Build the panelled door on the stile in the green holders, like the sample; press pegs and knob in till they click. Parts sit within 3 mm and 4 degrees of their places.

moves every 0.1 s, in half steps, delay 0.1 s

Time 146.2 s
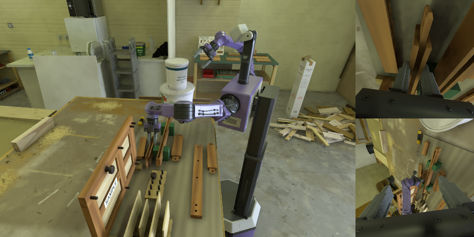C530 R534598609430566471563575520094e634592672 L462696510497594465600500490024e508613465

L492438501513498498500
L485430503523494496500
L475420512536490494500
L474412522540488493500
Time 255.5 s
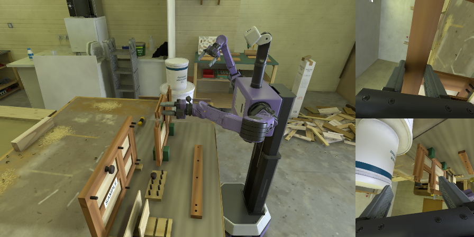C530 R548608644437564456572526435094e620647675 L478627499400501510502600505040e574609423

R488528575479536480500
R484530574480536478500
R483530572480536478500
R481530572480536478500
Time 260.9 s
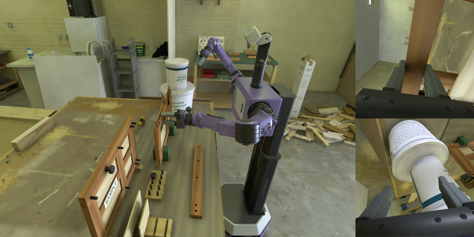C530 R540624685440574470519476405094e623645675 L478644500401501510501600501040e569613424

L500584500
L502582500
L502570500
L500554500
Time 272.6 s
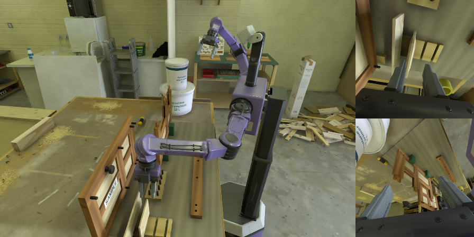C530 R545588610467587464583509444094e618592667 L470672393497596473600501492036e553633426

L487516481486504501500
hold
hold
hold
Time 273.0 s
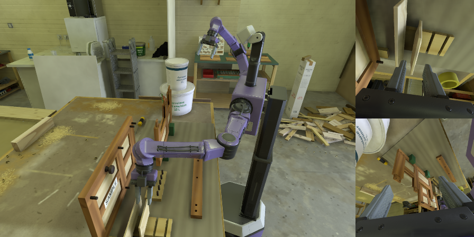C530 R545588610467587464583509444094e618592667 L467676389496592462599500489036e552633427

hold
L501514494500498500500
L501532486
L498554475498498500500
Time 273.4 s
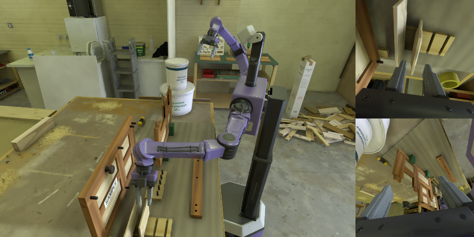C530 R545588610467587464583509444094e618592667 L467677389496592462599500489036e552633427

L497570471
L498574469
L497568471
L498554475500500500500
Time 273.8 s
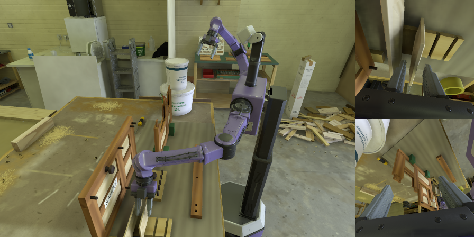C530 R545588610467587464583509444094e618592667 L467688384496592461599500490036e550634427

L499540482
L500522490
L501510496
hold
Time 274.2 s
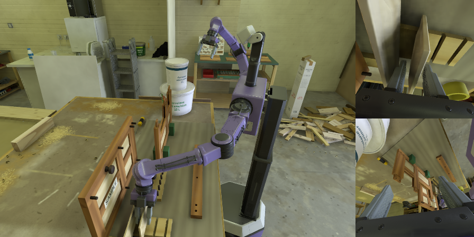C530 R545588610467587464583509444094e618592667 L467695381497592461600500490036e548634429

L500500500500500500465
hold
hold
hold
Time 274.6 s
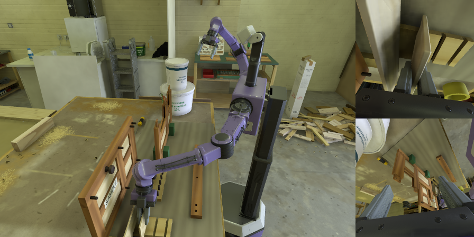C530 R545588610467587464583509444094e618592667 L467695381496592461600500490017e548634429

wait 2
L500480500
L500460502
L500438502
L500424510502498500500
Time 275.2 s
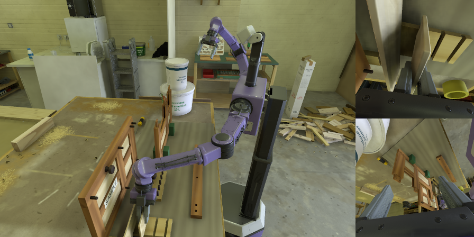C530 R545588610467587464583509444094e618592666 L467691381496592461599500490017e548634429

L499416536506494503500
L496414566509490504500
L493418596513486506500
L491426614515484507500
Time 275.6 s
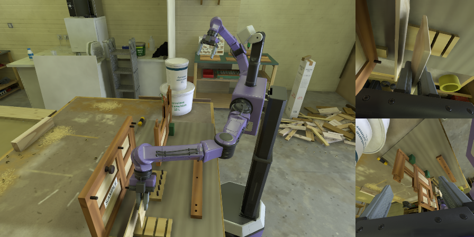C530 R545588610467587464583509444094e618592666 L466677388496593464600502494017e550633428

L491434626517482507500
L490440630517482507500
L490442632517482507500
L490444632515484505500
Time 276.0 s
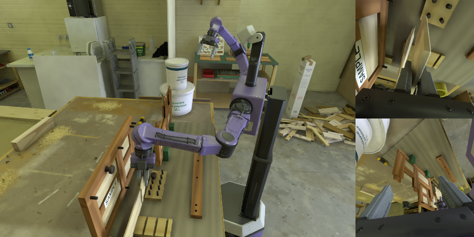C530 R545588610467587464583509444094e618592666 L465666408495596472600507504017e550632428

L490444634515484505500
L492446635515486505500
L492446635513486504500
L494448635511488504500
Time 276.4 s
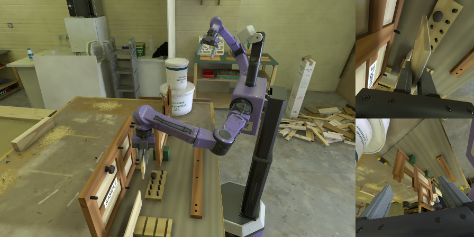C530 R545588610467587464583509444094e618592666 L463657430493598480599509514017e546630430

L494448633511490504500
L494448633509490504500e460484529
L496446631508492503500e453484536
L498446632508494503500e452480540
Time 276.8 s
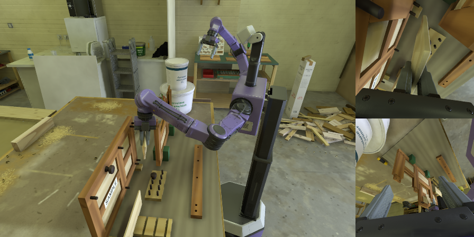C530 R545588610467587464583509444094e618592666 L462648453492599485597511521017e540627434

L500448632e453470544
L502448631504498501500e459454547
L504446631e462444552
L507446627500500500500e465436557
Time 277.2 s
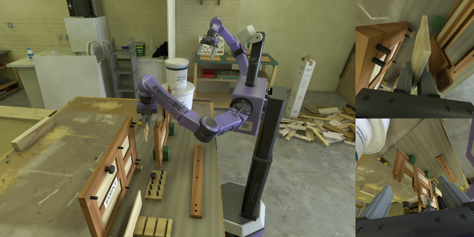C530 R545588610467587464583509444094e618592667 L462639475491599488597511523017e532622441

L511446628498502500500e470432562
L515448627496504499500e473426570
L520448626494506497500e480420578
L522448626492508497500e486418585
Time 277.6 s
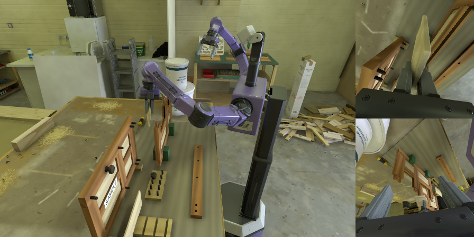C530 R545588610467587464583509444094e618592667 L463630497492599486597511521017e526611452

L524450624491510496500e491418594
L528450625489512496500e497420603
L532452624487514494500e504426613
L536454623485516493500e514428621
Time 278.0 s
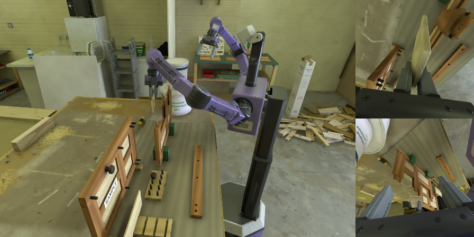C530 R545588610467587464583509444094e618592667 L467622518494598481598509515017e524597467

L541458621483518493500e523434628
L545460622483520493500e534440636
L549462621481522492500e545450644
L552466617479522490500e556464651
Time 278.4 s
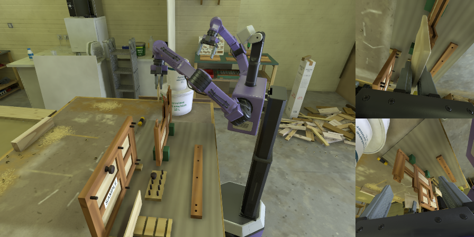C530 R545588610467587464583509444094e618592666 L474615539496596471600505504017e527585489

L547476600481520492500e550478635
L540490581485516493500e544492606
L525514549491512496500e524500555
L512530523e503504515
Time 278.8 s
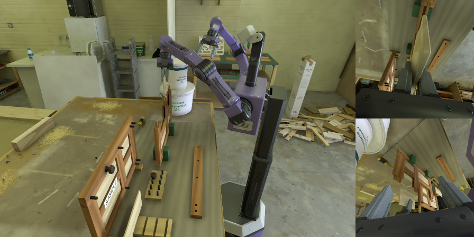C530 R545588610467587464583509444094e618592666 L482611556497592462600500492017e535580512

L501528504e497504493
L498516498
hold
hold
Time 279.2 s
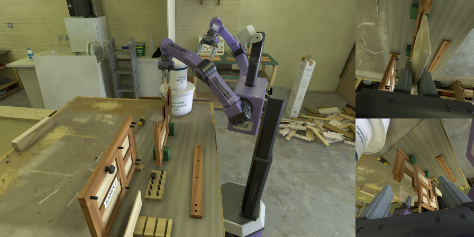C530 R545588610467587464583509444094e618592667 L482616557497592461600500490017e536580514

hold
hold
L500502498502498500500
L500504500504498499500
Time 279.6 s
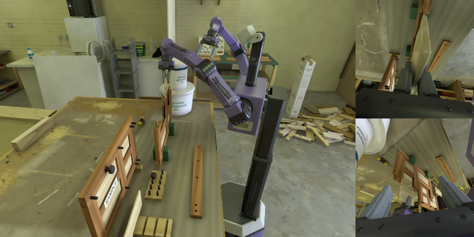C530 R545588610467587464583509444094e618592666 L483615558496592461600500490017e536580514

L500506500506498499500
L500508502504498499500
L500512500
L502514500
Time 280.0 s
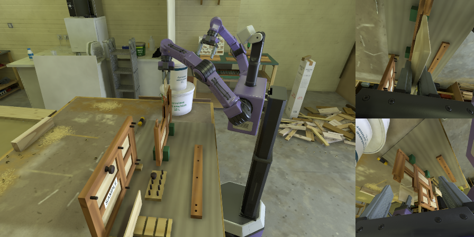C530 R545588610467587464583509444094e618592666 L482617558497593463600499492017e535581513

L502514500
L500512500
L500514500
L500514500
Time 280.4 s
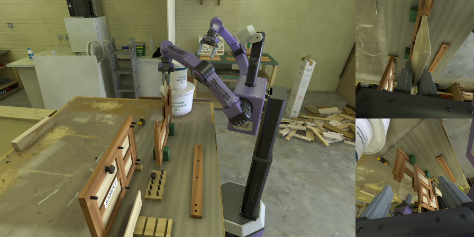C530 R545588610467587464583509444094e618592667 L483619558498593463600499492017e533581512

L502514500
L500514500
L500514500
L500514500
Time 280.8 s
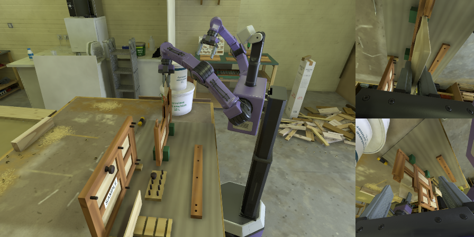C530 R545588610467587464583509444094e618592667 L483622558498593463600499492017e532582510

L500514500
L502514500
L502514500
L502514500
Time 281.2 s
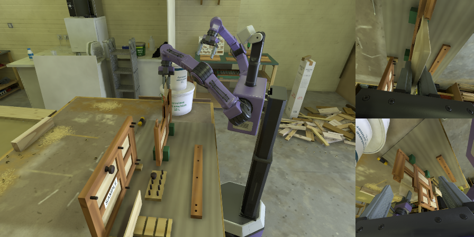C530 R545588610467587464583509444094e618592667 L483624558498593463600499492017e531583509

L500514500
L500514500
L500514500
L500514500
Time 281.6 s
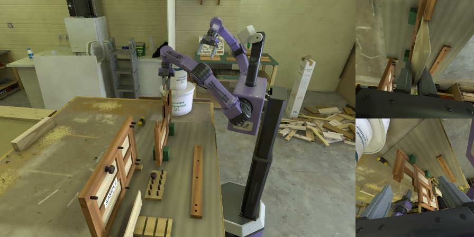C530 R545588610467587464583509444094e618592667 L483627558498593463600499492017e530583508

L500512500
L500498502
hold
hold
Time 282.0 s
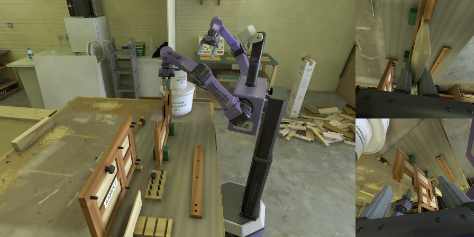C530 R545587609467587464583509444094e618592667 L483627557498593464600499492017e529584507

hold
hold
hold
L500486498
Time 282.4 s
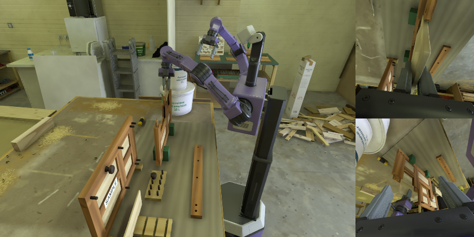C530 R545588610467587464583509444094e618592667 L483627558498593463600499492017e530584508

L500472500
L500458500
L502454500
L502454500
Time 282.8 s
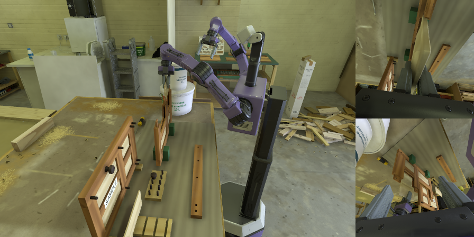C530 R545588610467587464583509444094e618592666 L482623558498593463600499492017e531583510

L500460500
L500474500
L500486500
hold
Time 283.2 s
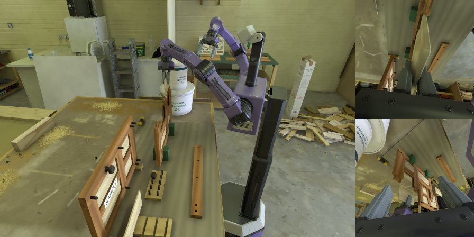C530 R545588610467587464583509444094e618592666 L483616558498593463600499492017e534581513

hold
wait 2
L502498498500502500500
L502500498
L502506498
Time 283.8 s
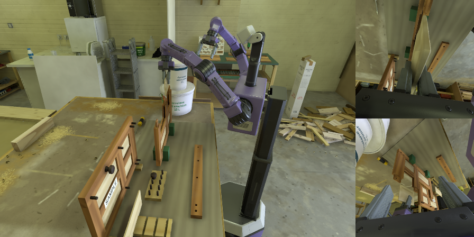C530 R545588610467587464583509444094e618592666 L483616558498593463600499492017e535581513

L500510498
L500514498
L500514500
L500514500
